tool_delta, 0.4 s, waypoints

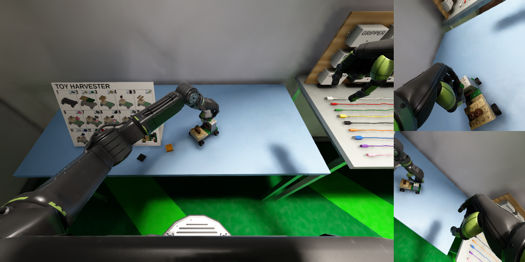R 357 246 306, 0 100 -1, -17 1 99, 27, tips 15 17 124, 15 76 125, 6 43 74, -10 41 66, -21 39 60. L 57 566 475, -1 100 0, -82 -1 -57, 3, tips 18 -34 106, 18 -59 108, 6 -45 63, -10 -43 56, -22 -41 51. Base. Head 0 54. Camera 1419, 0 81 59, 100 0 0

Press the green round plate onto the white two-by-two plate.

R500500500500500500501t500500500i500500500m500500499r500500499l501500500 L500501507506499500497t500495498i501508497m500500500r500500500l500500500 B500500500
